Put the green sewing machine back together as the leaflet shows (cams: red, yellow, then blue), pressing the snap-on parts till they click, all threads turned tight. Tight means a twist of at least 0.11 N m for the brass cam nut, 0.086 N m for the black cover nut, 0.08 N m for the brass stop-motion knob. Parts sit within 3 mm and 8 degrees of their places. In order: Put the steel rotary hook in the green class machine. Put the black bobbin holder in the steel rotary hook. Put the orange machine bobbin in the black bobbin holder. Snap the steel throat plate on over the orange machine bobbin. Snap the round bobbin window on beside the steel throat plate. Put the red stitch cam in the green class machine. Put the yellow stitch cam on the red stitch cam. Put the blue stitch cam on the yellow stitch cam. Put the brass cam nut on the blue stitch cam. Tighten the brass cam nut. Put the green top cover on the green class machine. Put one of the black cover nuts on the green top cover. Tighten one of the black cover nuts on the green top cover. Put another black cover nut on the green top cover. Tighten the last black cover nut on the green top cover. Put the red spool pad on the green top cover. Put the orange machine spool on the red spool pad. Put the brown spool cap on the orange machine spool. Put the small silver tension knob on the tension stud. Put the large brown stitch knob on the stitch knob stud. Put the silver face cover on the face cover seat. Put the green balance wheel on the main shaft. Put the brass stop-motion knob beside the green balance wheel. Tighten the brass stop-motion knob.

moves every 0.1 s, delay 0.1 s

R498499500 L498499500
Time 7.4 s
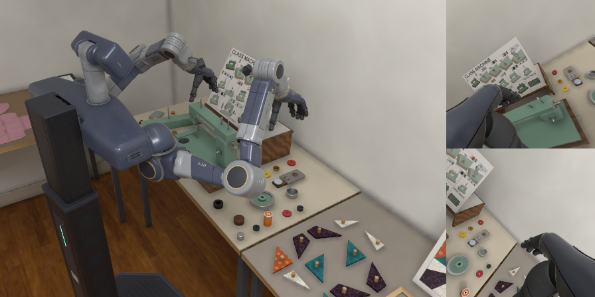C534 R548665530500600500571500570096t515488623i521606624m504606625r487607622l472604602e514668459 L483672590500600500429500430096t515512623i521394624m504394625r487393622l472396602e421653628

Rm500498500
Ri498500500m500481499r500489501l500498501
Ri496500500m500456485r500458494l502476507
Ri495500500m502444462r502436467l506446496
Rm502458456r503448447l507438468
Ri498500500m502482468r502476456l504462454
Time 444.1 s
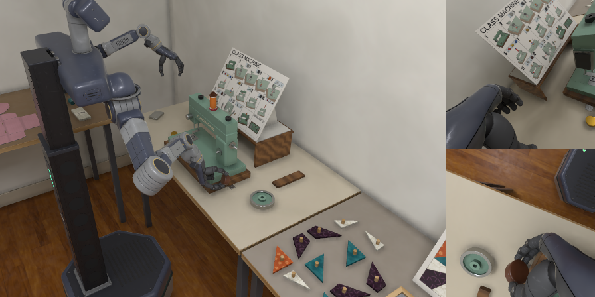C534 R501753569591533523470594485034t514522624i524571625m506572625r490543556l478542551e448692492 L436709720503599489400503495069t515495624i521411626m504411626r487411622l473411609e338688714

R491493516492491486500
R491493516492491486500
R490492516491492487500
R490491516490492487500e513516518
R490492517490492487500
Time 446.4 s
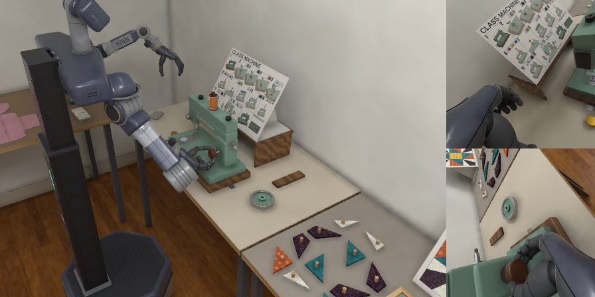C534 R488746599584500554538571441034t515522624i524571625m506572625r490543556l478542551e465715523 L436709720503599489400503495069t515495624i521411626m504411626r487411622l473411609e338688714

hold
R500500500
R502499501
R504499502
R505499502
R505500502
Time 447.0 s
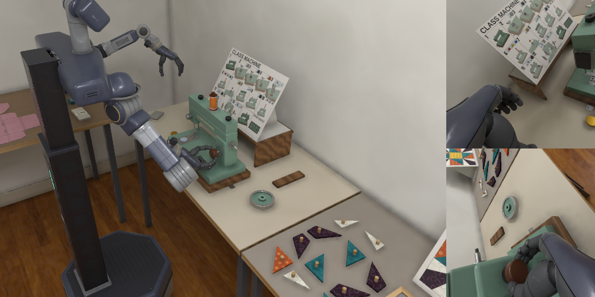C534 R490746599584500554538571441034t515522624i524571625m506572625r490543556l478542551e465715523 L436709720503599489400503495069t515495624i521411626m504411626r487411622l473411609e338688714

R504500502t501520495i498491498m501490498
R503499501
hold
R501500500
hold
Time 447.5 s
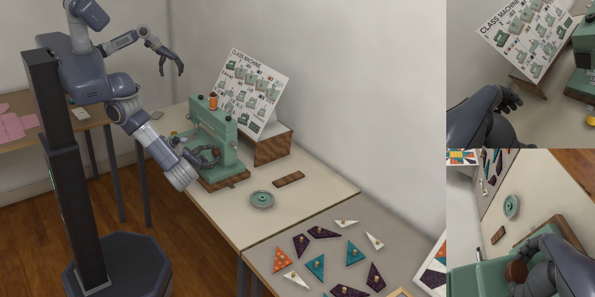C534 R492746601584500554538571441035t515522624i523571625m507572626r490543556l478542551e465714524 L436709720503599489400503495069t515495624i521411626m504411626r487411622l473411609e338688714

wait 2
R500499499t503531490i499485496m499484494
R501499500t505541483i498480493m499479491
R503499501t505541483i498479493
R504500502t505543482i497478493m499477491
R505500503
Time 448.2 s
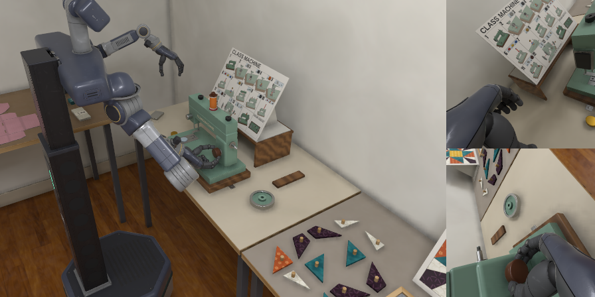C534 R492746601584500554538571441033t515523624i524570625m507571625r490543556l478542551e466714524 L436709720503599489400503495069t515495624i521411626m504411626r487411622l473411609e338688714

R506500504
R508500505e498502501
R510500506
R511500506
R511500506
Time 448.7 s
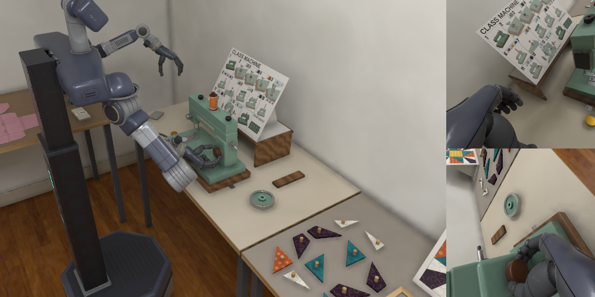C534 R493746602584501554538571440033t515523624i524570625m508571625r490543556l478542551e465715524 L436709720504599489400503495069t515495624i521411626m504411626r487411622l473411609e338688714

hold
hold
R509500505
R508500504
R505500503
R502500501
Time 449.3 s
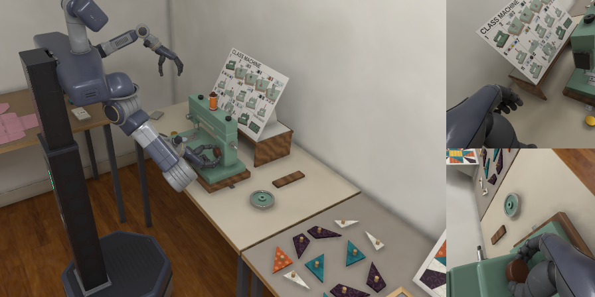C534 R493746602584501554538571440033t515523624i524570625m508571625r490543556l478542551e465715524 L436709720504599489400503495069t515495624i521411626m504411626r487411622l473411609e338688714

R500500500
R498499498
R497499498
R497500498
hold
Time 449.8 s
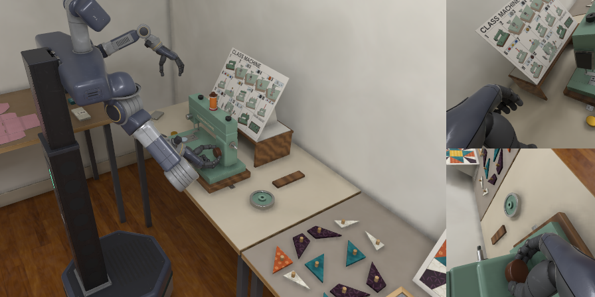C534 R493746601584500554538571440033t515523624i524570625m508571625r490543556l478542551e465714524 L436709721503599489400503495069t515495624i521411626m504411626r487411622l473411609e338688714

hold
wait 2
Rt502523493i499489497m499488496
Rt500501500i500499500m500499500
Rt500499500i500502500m500501500
Rt500498500i499503500m500503500
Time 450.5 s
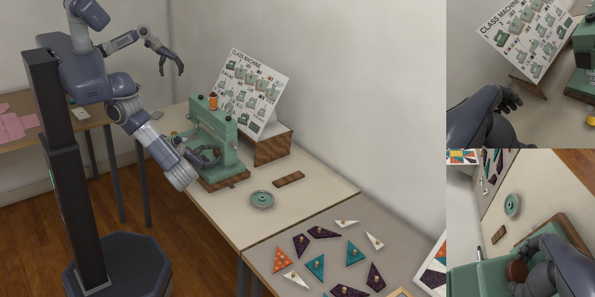C534 R493746601584500554538571441036t515521625i524571625m507572626r490543556l478542551e465714524 L436709720503599489400503495069t515495624i521411626m504411626r487411622l473411609e338688713

Rt500497500i499504500m500503500
Rt500492499i500507500m500507499r500499502l500499501
Ri500508500m499507499r500500504l501497503
Rt500496500i500504500m499504500r500499504l500499504
Rr500497504l500499503
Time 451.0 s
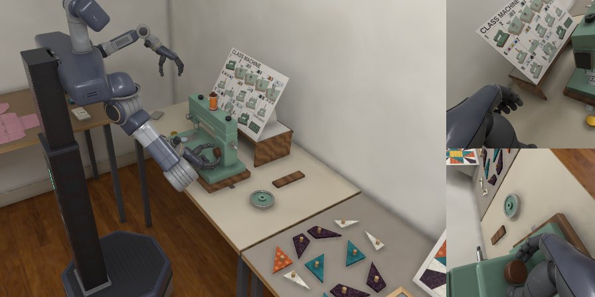C534 R492746601584500554538571441050t515514624i524579625m507579625r490542558l478541552e465714524 L436709720503599489400503495069t515495624i521411626m504411626r487411622l473411609e338688713

R499499499t500502500r500497504l501499506
Rm500499500r500498504
Rr500500502
Rr500500502
hold
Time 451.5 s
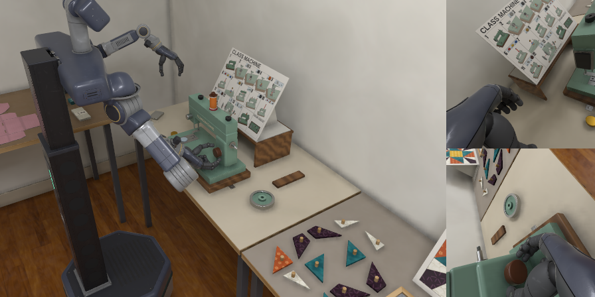C534 R492746601584500554538571441050t515514624i523580625m507580626r490540565l479539559e465714524 L436709720503599489400503495069t515495624i521411626m504411626r487411622l473411609e338688713

Rr500501502
Li500499500l501501501
Lt500504500i501495500m500497500r500507499l501502501
Lt500510500i502489500m501492500r501528490l502519502
Lt500515499i502486499m502486500r502546466l506543488
Lt500513498i502491499m502486499r502539452l506547465
Li501494498m502490499r501518459l502528452
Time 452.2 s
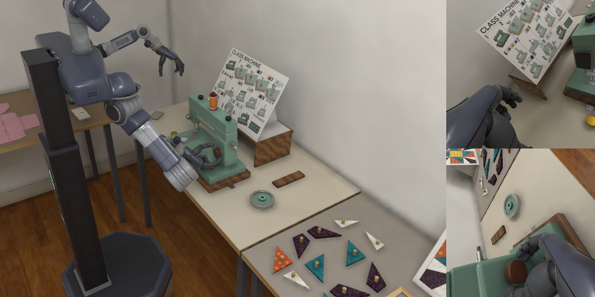C534 R492746601584500554538571441050t515514624i523580625m507580626r490540566l479539559e465714524 L436709720503599489400503495088t515505624i523400626m505404626r488441610l476433610e338688714

Lt500503499r501504480l500507466
Ll499499483
Li500499500r501500498l500500495
Lr500500496l501500496
hold
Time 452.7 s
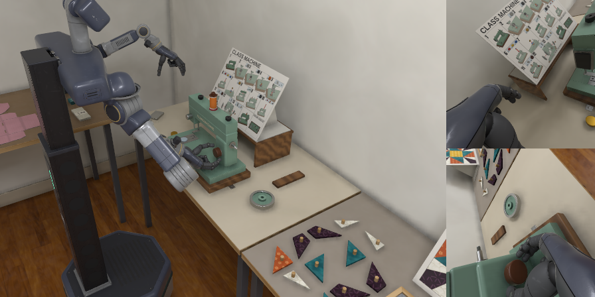C534 R492746601584500554538571441050t515514624i523580625m507580626r490540566l479539559e465714524 L436709720503599489400503495096t515512623i524394624m507394625r490460570l478462561e338688714

hold
Lr500500499
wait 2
R496500497 L497505500500502500500t500486501i500511501m500509500
R494499494 L494512502501504500500t500483501i500514501m500513500
R495495489500501502500 L489522505502507500500t500485501i500513500m500513500
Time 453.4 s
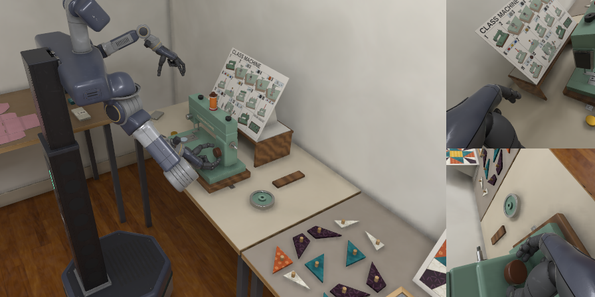C534 R491746600584500554538571440050t515514624i523580625m507580626r490540566l479539559e465714523 L435711721503599489400503498090t515505624i524401626m507398625r490460566l479461559e337690713

R499491484501503504500 L485531507503510500500i500504500m500506501
R509486478501504505500e496486478 L481539508504511500500i500504500m500505500e489520488
R519482474501505506500e495479471 L478544510504512500500t500496500i500502500m500502500e488520487
R530481472501504505500e496471468 L477546510503511500500t501489500i500506500m500504499r500499498l500499499e490521486
R538482473500502503500e495465468 L478546510503510500500t500501500i500501500m500502500r500500499l500500501e492520486
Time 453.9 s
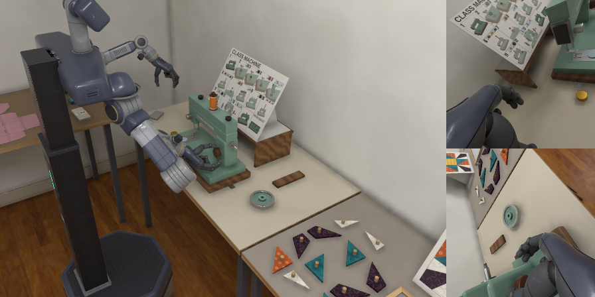C534 R497739589587507549528575439050t515514624i523580625m507580626r490540566l479539559e464704510 L426731726502600495402502517068t515493624i523411625m507410625r490460566l479461559e331701706

R544486476500500500500e494464472 L478547510503509501500l500500501e493518487
R546491479500498497500e495467478 L478546510503508501500r500500501
R543495484499496495500e497474485 L480541509503506500500
R537497488499495494500e498482491 L483534508502504500500
R527499492499496494500 L487525505501503501500
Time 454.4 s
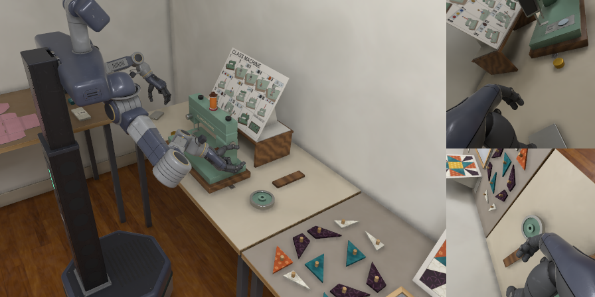C534 R521733578586504551532573440050t515514624i523580625m507580626r490540566l479539559e461689500 L415756732501600499405501531068t515495624i524412625m507411625r490460566l478461560e328710699

R517500496499497496500 L492515503
R507500498 L496506501
L498501500
hold
R499500500
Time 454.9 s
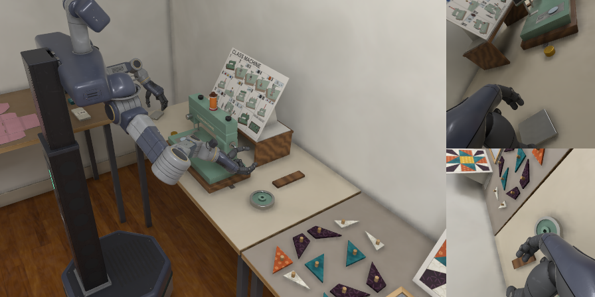C534 R527733577584501554538571440050t515514624i523580625m507580626r490540566l479539559e461687499 L412762733500600500406500533068t515495624i524412625m507411625r490460566l478461560e328711698

hold
hold
L500499499
hold
L500499499
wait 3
L499504500500501500500
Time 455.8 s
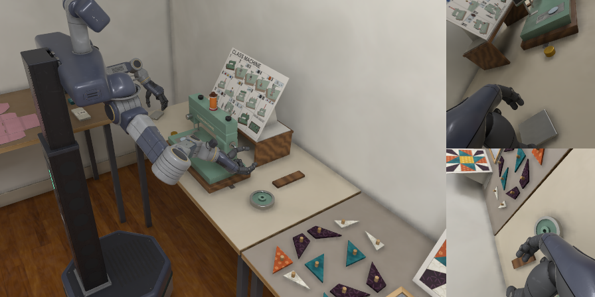C534 R527733577584501554538571440050t515514624i523580625m507580626r490540566l479539559e461687499 L412762733500600500406500533068t515495624i524412625m507411625r490460566l478461560e328711698

L499509500500502500500
L499515500500502500500
L499519501500502500500
L499519500500502499500
L499515500501502499500
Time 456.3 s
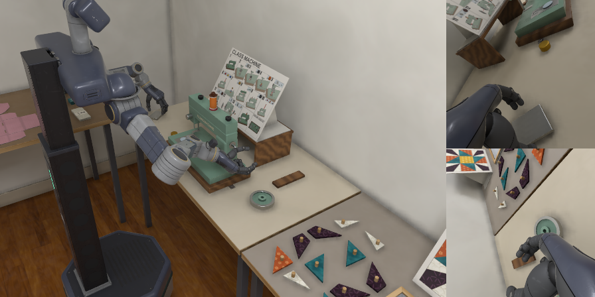C534 R527733577584501554538571440050t515514624i523580625m507580626r490540566l479539559e461687499 L412769733500600499407500536068t515495624i524412625m507411625r490460566l478461560e330713697

L499510500501501500500
L499505499
hold
hold
L499500500t500495500i500504500m500504500
L498500499t500490500i500509500m500509500
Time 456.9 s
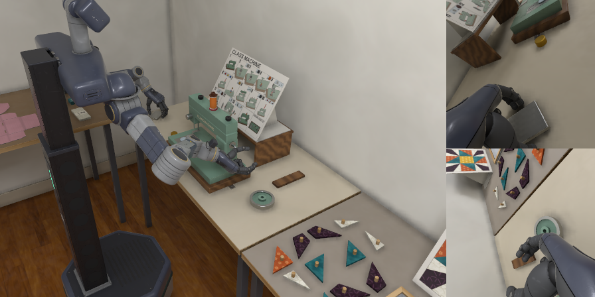C534 R527733577584501554538571440050t515514624i523580625m507580626r490540566l479539559e461687499 L412773734500600500407500538068t515495624i524412625m507411625r490460566l478461560e332715696

Lt500487500i500512500m500512500
Lt500488500i500512500m500512500
Lt500498500i500501500m500501500
Lt501488498i499504499m500503499r500500498l501499498
Lt502478496i499508499m499507498r500500497
L500500500t502475495i499511498m499510497l501500497
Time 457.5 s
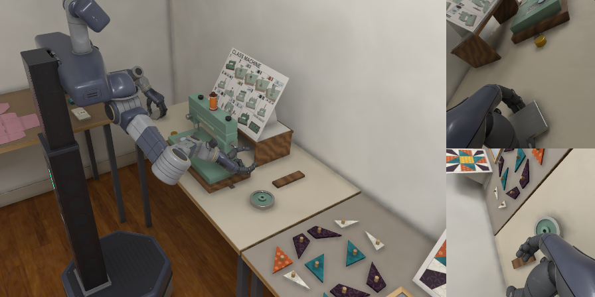C534 R527733577584501554538571440050t515514624i523580625m507580626r490540566l479539559e461687499 L411773733500600500407500538049t515485624i524421625m507421625r490460566l479461560e331715696

Lt502475495i499515498m499514497r500500497l501500497
Li499516498m500514497r500500497
Lt502475494r500500497l500500498
Lr500500497l500500498
hold
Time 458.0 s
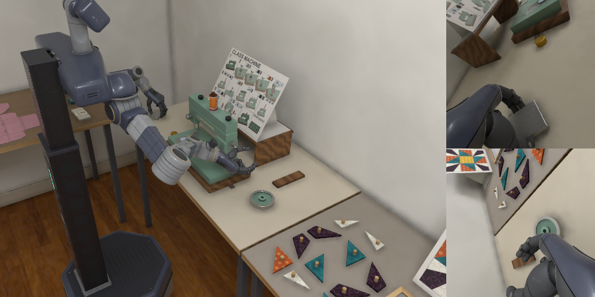C534 R527733577584501554538571440050t515514624i523580625m507580626r490540566l479539559e461687499 L412773733500600500407500538046t515484624i524422626m506422625r490460561l479460555e332715696

L499497500499500500500i499514497r500499497l500499498
L499493499499499500500e499495503
L501488498497498499500e498494504
L502484495493497498500t501474494r500499498l500499498
L504484491489495498500
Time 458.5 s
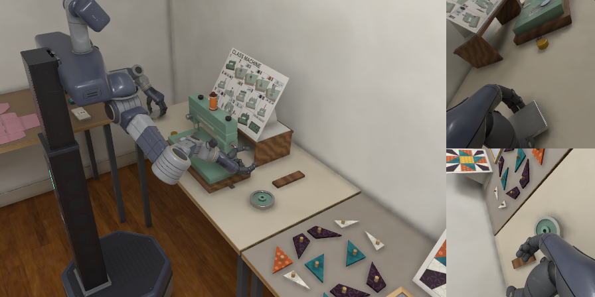C534 R527733577584501554538571440050t515514624i523580625m507580626r490540566l479539559e461687499 L412771733501600497407501536046t515484624i524423625m507422625r490459558l479460553e331714697

L507486488487494498500
L511490485485493497500t502473494r499499499
L514495482484493497500
L516497481484493497500
L517498482485493498500
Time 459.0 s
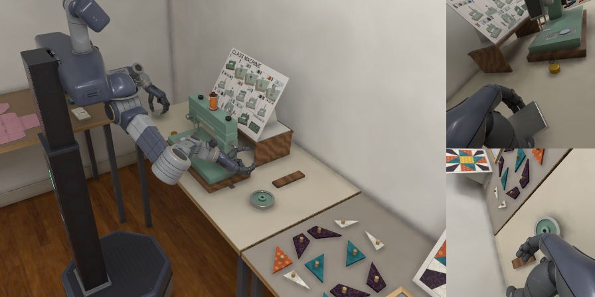C534 R527733577584501554538571440050t515514624i523580625m507580626r490540566l479539559e461687499 L417764725507596473404514523046t514484624i524423625m507422625r490458556l478459551e333716696

L518499483485493498500e510506498
L520499483484493497500e511506498
L520499483484493497500
L521498483484494497500
L522498483484494497500
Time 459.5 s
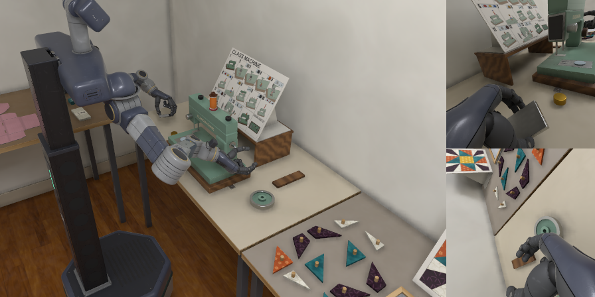C534 R527733577584501554538571440050t515514624i523580625m507580626r490540566l479539559e461687499 L428763715516583447403522505046t514484624i524423625m507422625r490458556l478459551e339720694

L523497483484493498500
L523496482484493498500
L523495482485493498500t504473494r500499500e510508494
L524495482485493498500e510507494
L524493481484493498500e511509492
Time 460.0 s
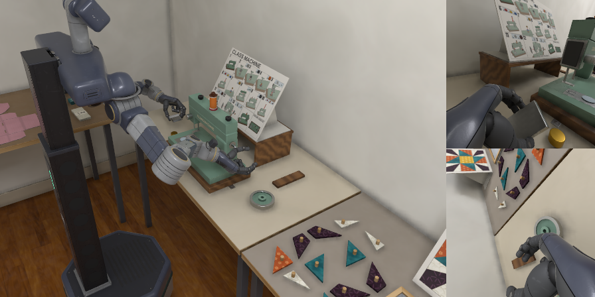C534 R527733577584501554538571440050t515514624i523580625m507580626r490540566l479539559e461687499 L442761705527562427404525485046t514484624i524423625m507422625r490458556l478459551e346725691

L524491481484493498500e510510490
L524490480484493498500e509510489
L524487478484494499500
L522485476484494499500
L519482475484493499500
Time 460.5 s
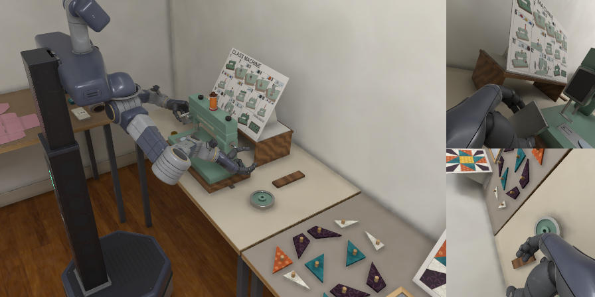C534 R527733577584501554538571440050t515514624i523580625m507580626r490540566l479539559e461687499 L456755693539537415408520466046t516484624i524423625m507423625r490457556l478459551e351730685

L516478474484493499500
L510474473484493500500e493511477
L504471473485493500500e489510475
L498470477487494500500
L496472482489496500500
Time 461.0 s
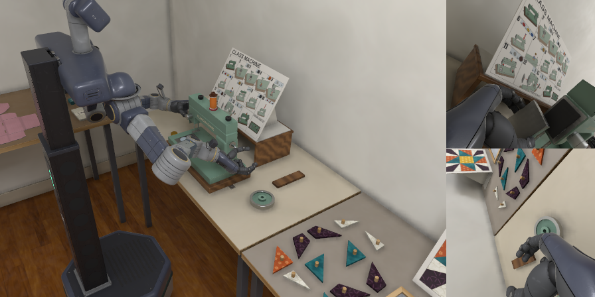C534 R527733577584501554538571440050t515514624i523580625m507580626r490540566l479539559e461687499 L464742679550510414413507450046t516484624i524423625m507423625r490457556l478459551e348737673

L496478489493498500500
L496486494496499500500
L497493498
Lt501473494
hold
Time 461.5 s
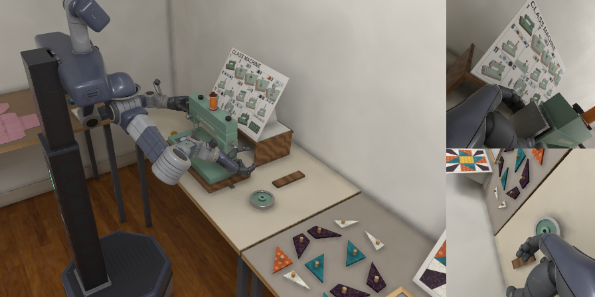C534 R527733577584501554538571440050t515514624i523580625m507580626r490540566l479539559e461687499 L463731674554500416416501446046t515484624i524423625m507423625r490457556l478459551e345739665

hold
hold
hold
L498500500
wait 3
L499499499501502501500
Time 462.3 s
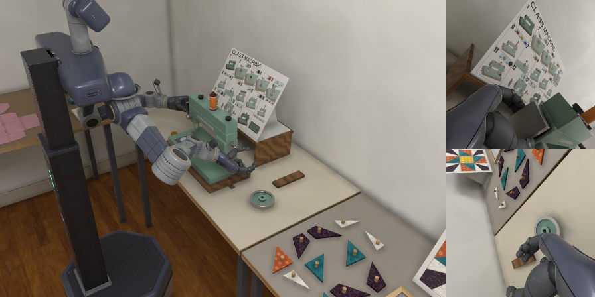C534 R527733577584501554538571440050t515514624i523580625m507580626r490540566l479539559e461687499 L463731674554500416416501446046t514484624i524423625m507422625r490457556l478459551e345739665

L500498499502503503500
L502497500502504504500
L503496499502505504500
L502497498502504502500t504473494
L500499497501502501500
